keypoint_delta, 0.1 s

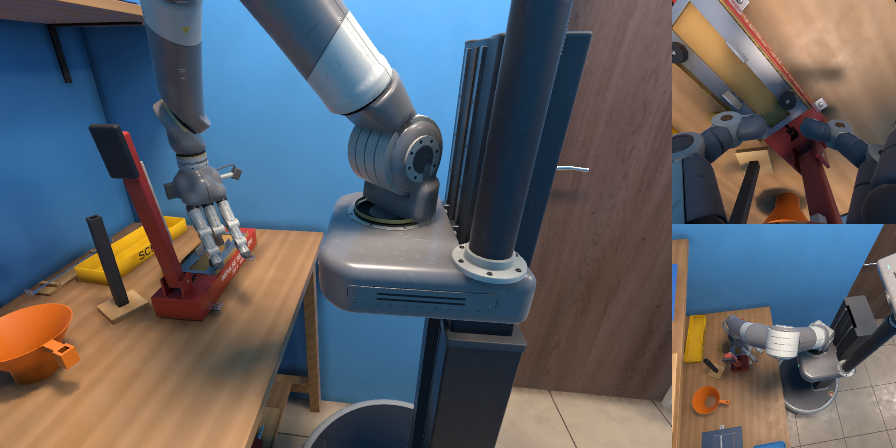R -296 372 713, 0 100 6, 64 4 -77, 33, tips 0 -29 158, 30 123 159, 0 27 160, -30 125 157. Base. Camera 511, 0 43 90, 100 1 0

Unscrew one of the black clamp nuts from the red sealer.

R502522505502502492496498487t500500500i500502498m500500500r500500500 B500500500
